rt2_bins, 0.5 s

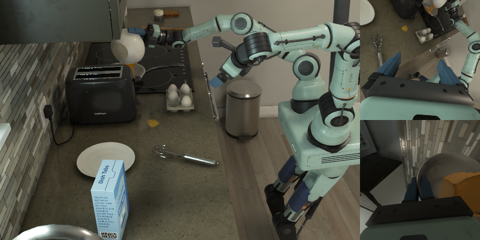R 699 -341 244, 92 25 29, 35 -24 -91, 14. L 373 208 307, 31 -68 -67, -61 -68 40, 94. Camera 556 1459 924, -3 -85 -53, -100 5 -2

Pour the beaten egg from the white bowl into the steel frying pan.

0 122 114 127 152 117 128 255 128 128 128 128 128 128 0
